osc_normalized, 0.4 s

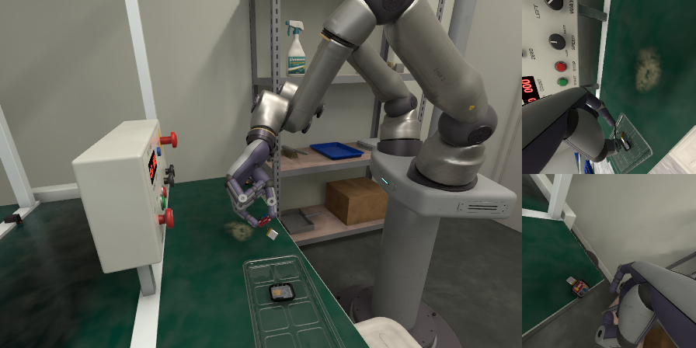R 526 44 73, -6 -3 -100, 72 -69 -2, 13, tips 17 26 114, 25 76 114, 6 36 98, -11 30 88. L 488 442 90, -47 59 -66, -88 -39 27, 4, tips 17 -31 137, 24 -70 138, 5 -33 87, -11 -29 78. Camera 425 892 348, 13 -93 -35, -99 -13 -3

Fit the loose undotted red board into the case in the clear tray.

[0.000, 0.000, 0.000, 0.000, 0.000, 0.000, 0.75, 0.000, 0.000, 0.000, 0.000, 0.000, 0.000, 0.000, 0.000, 0.000, 0.000, 0.000, 0.000, 0.029, -0.070, -0.052, 0.268, -0.306, -0.180, 1.00, -0.010, -0.023, -0.009, -0.001, 0.020, -0.007, 0.000, 0.007, -0.042, 0.000, -0.002, -0.035]
